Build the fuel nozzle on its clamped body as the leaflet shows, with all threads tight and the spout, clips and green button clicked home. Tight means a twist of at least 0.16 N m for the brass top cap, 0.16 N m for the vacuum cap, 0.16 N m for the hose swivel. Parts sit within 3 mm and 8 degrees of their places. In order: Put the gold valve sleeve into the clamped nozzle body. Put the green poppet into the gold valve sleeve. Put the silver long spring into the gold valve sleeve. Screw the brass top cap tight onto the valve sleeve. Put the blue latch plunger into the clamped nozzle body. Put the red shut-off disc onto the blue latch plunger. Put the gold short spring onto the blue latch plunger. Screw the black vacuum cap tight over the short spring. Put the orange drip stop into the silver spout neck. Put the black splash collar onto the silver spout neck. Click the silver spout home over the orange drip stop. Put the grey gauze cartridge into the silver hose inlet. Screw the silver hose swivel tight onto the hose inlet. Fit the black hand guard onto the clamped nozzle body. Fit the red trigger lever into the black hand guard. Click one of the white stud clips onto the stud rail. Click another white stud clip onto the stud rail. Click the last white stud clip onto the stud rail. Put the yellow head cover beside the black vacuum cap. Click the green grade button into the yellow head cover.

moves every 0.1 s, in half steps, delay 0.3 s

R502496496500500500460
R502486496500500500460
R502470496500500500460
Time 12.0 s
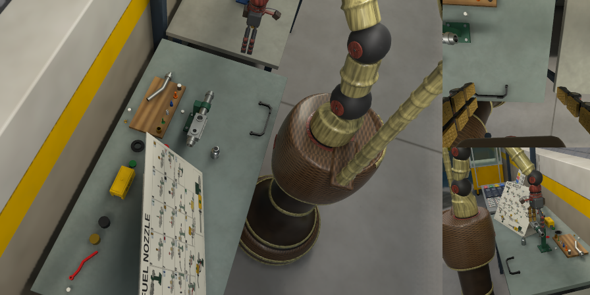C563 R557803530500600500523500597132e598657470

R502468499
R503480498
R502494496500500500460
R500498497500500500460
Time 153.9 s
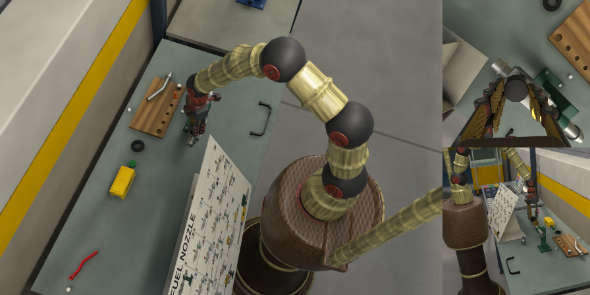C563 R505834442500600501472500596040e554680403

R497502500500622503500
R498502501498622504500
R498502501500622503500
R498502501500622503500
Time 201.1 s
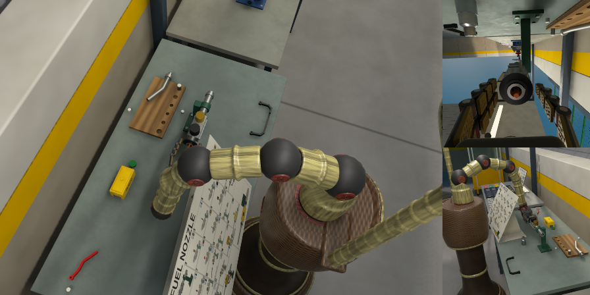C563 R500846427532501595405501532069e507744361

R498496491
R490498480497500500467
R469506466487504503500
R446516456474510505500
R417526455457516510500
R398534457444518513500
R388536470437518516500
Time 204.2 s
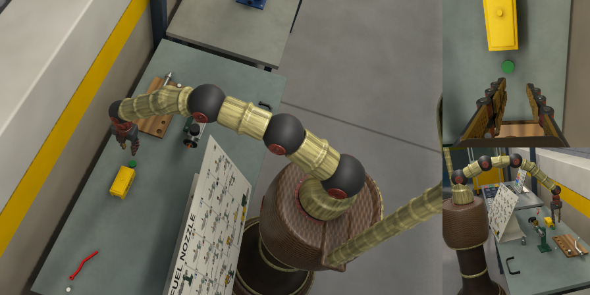C563 R438866432500600500405500531036e513727400

B499492500
B499483500
R504496502 B498473500
B497463500
B496455500
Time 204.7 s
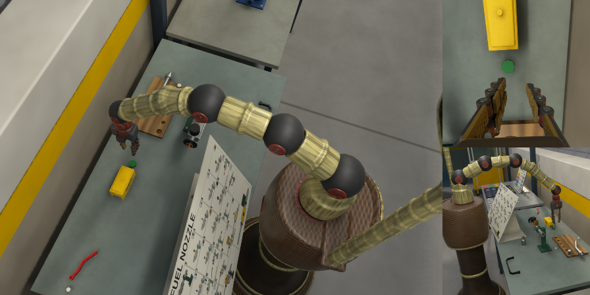C563 R438866433500600501405500531036e514727403

B496448500
B495442500
B495436499
B494432499
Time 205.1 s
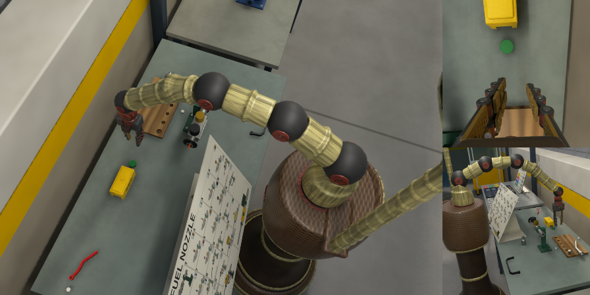C563 R443866448500600500405500531036e519727420

B494430500
B494429500
B494429500
B494430499
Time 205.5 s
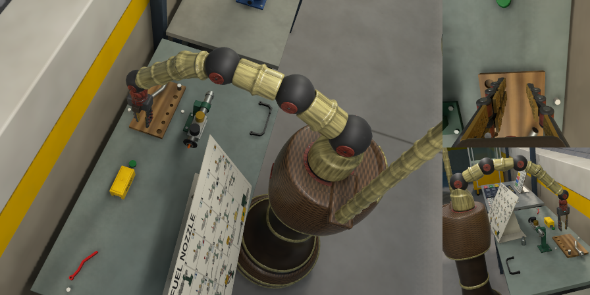C563 R452866473500600500405500531036e528727445

B495433499
B495438499
B495444500
B496451500
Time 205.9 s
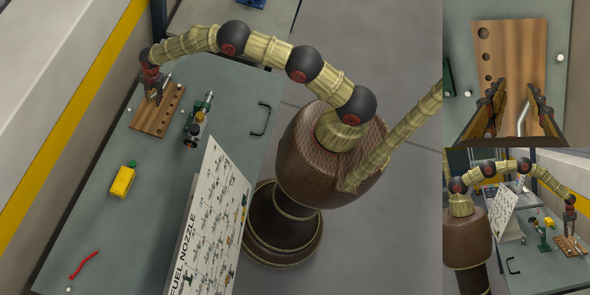C563 R461866500500600500405500531036e536727472

B497458500
B497467500
B498476500
B499486500
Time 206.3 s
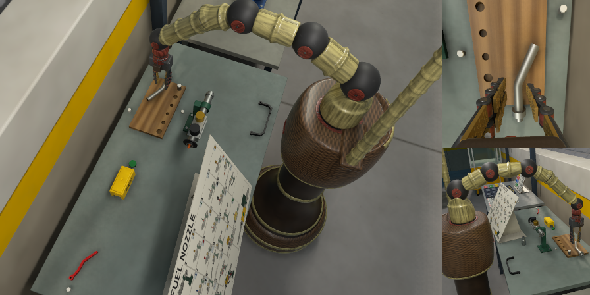C563 R467866520499600500405500531036e542727488

hold
hold
hold
hold
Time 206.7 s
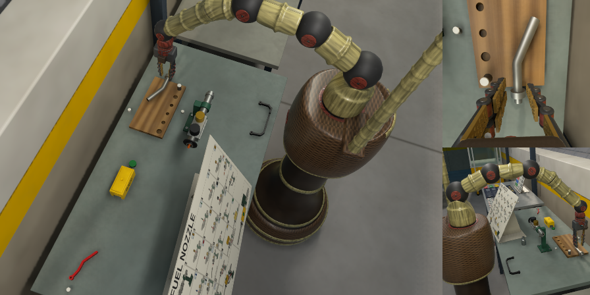C563 R470866530499600500405500531036e545727498

hold
hold
hold
hold
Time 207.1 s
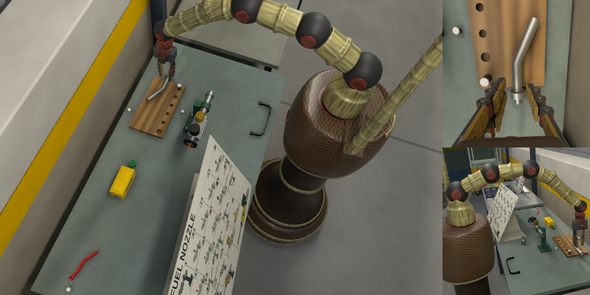C563 R470866529500600500405500531036e545727498

hold
R500496497
R498500497
R496508495
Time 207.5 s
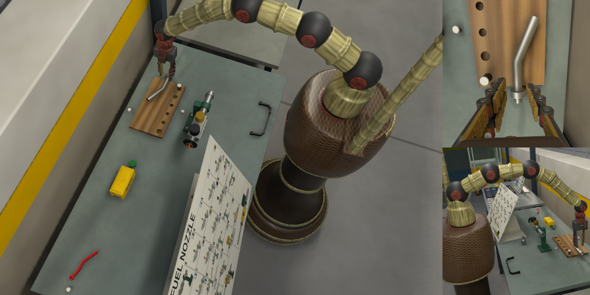C563 R470866530500600500405500531036e545727498

R496514495
R498516497
R502514499
hold
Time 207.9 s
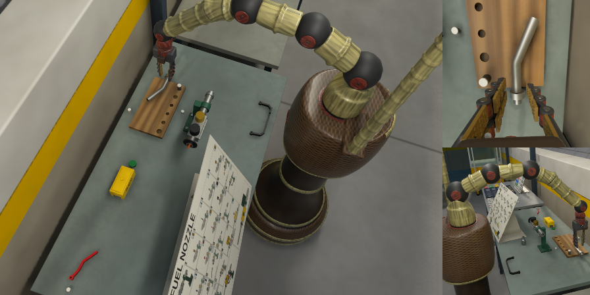C563 R469867529500600500405500531036e544730498

hold
hold
hold
hold
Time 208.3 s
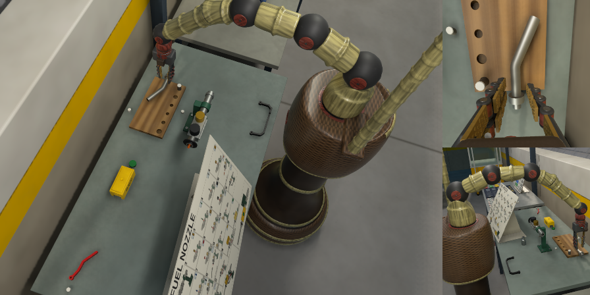C563 R469870529500600500405500531036e544731498

hold
R502496499
R500494500
hold
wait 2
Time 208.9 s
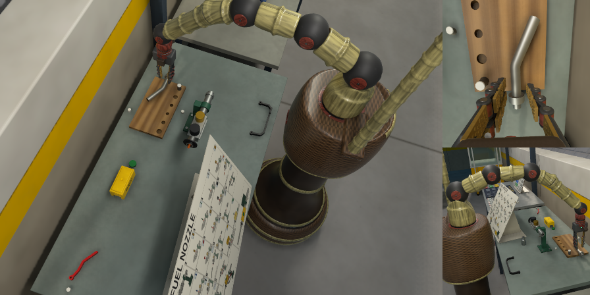C563 R469870529500600500405500531036e544732498

R503504498
R504512499
R504524499499500498500
R504530499
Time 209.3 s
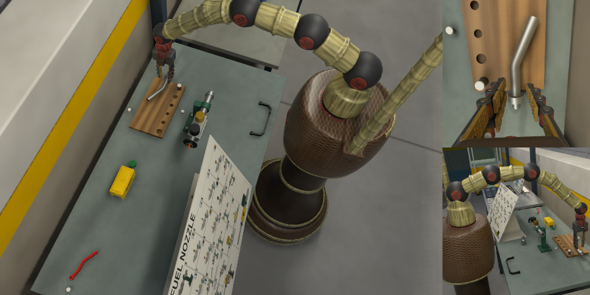C563 R469870529500600500405499531036e544732498

R504534499
R504530499
R502520499
R503512498501502502464
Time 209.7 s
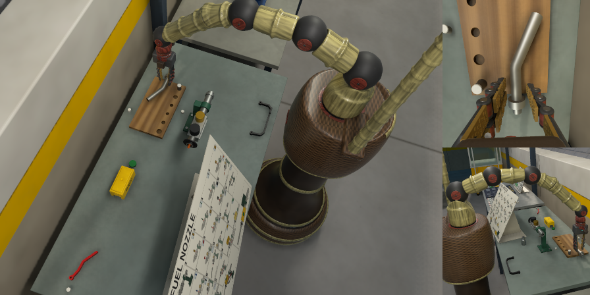C563 R469876529501600500405501531036e543738498

hold
R503498500500500500500
hold
hold
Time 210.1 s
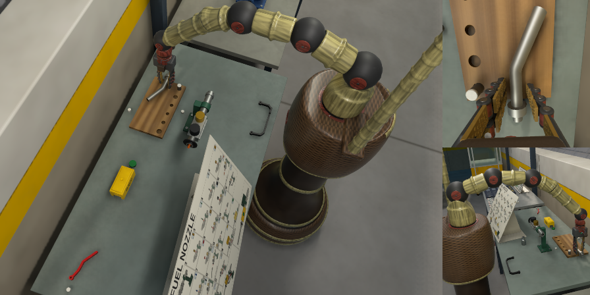C563 R469880529500600500405500532036e543740498

hold
hold
hold
hold
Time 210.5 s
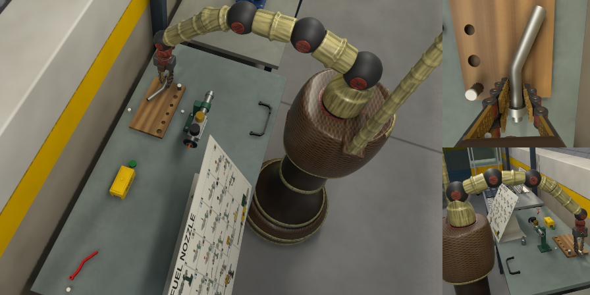C563 R469880529500600500405500532020e543741498

hold
hold
hold
R503494498
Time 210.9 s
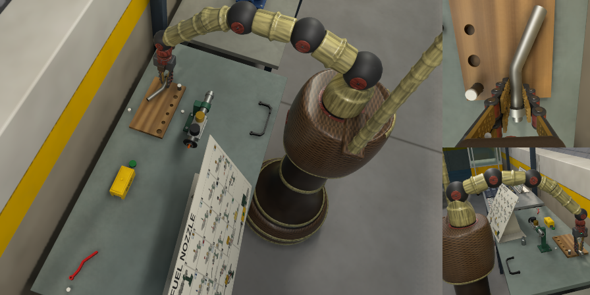C563 R469880529500600500405500532019e543741498

R503486498
R502476499
R501458494
R504448479499498498500
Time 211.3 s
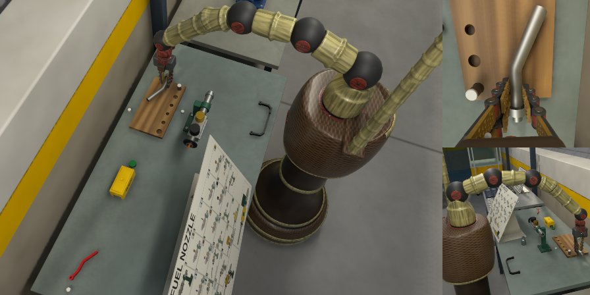C563 R469880529500600500405501532019e543741498

R505448451499496496500
R506458417497492492500
R507472388495490491500
R506478371494488489500
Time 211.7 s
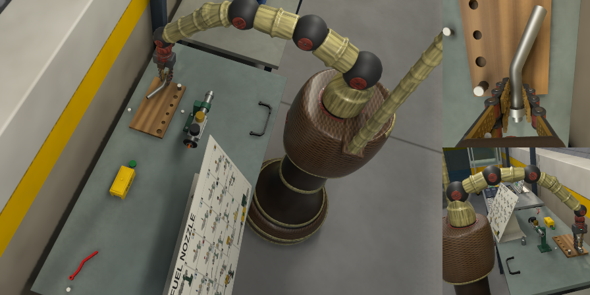C563 R470871525501600499405501530019e543732496

R510480366492488486500
R511478365491490485500
R512474366491496482500
R514470368490500480500
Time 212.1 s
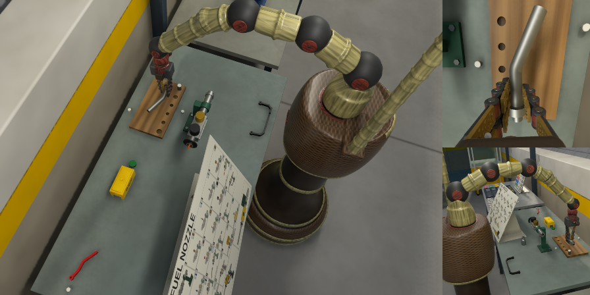C563 R471867501509600497403509523019e541726483

R517470368490502477500
R515468369490502477500
R514468368490502477500
R514466368490502477500
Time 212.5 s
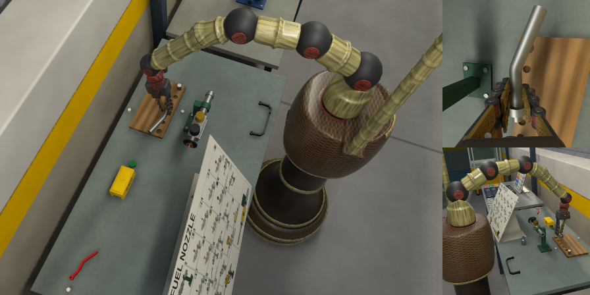C563 R474862474522597492405523521019e538724469

R517468368490502477500
R517468368490502477500
R517468368490504475500
R518468370490504475500
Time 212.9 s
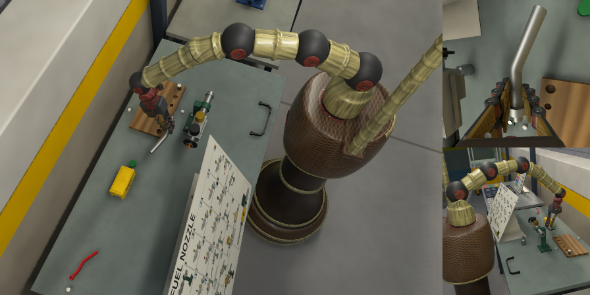C563 R477857451535593488409537520019e536726459

R528464377491504472500
R542462388491504469500
R556462416494506466500
R561466448495506468500
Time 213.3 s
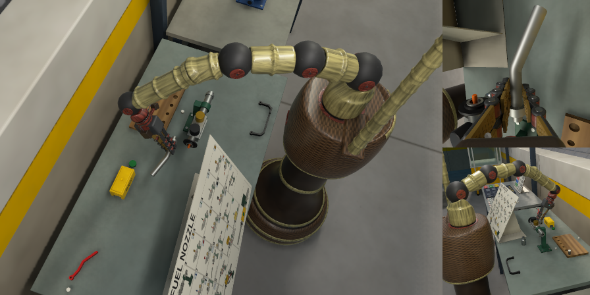C563 R481851421552583482419555520019e534735443

R546476482496504478500
R526486505496502488500
hold
R505496506
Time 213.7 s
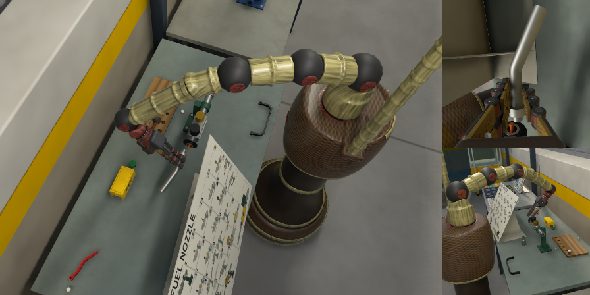C563 R490845408566572479431569521019e534739438

hold
hold
hold
R507496509500504503500
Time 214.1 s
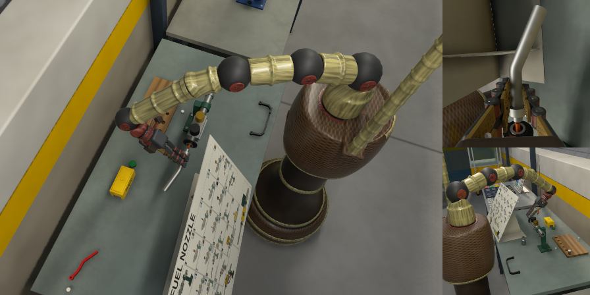C563 R492845409568570478433572520019e534740439

R511496517498506504500
R510494523495510506500
R508494524491510505500
R506492521492508503500
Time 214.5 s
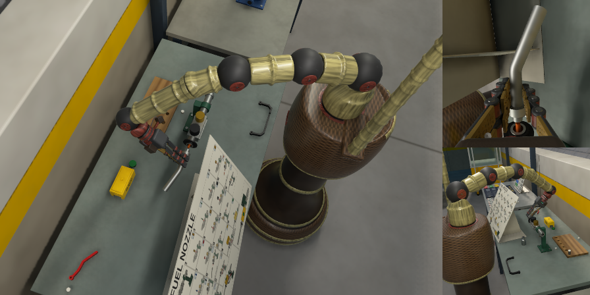C563 R493845411567570476433571522019e534737440

R510494525497504500500
R512496526500502500500
R514496527
R514496527
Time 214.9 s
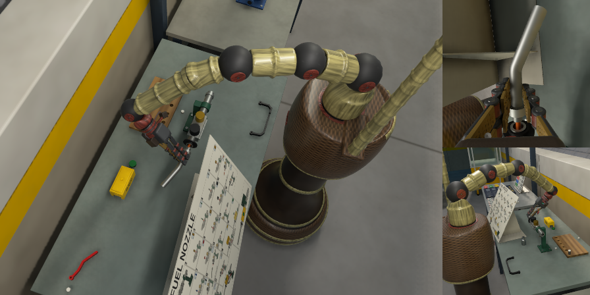C563 R493844412563571468432570522019e535732444

R512496529
R514496527506492495500
R515500526511488494500
R518504524515486493500
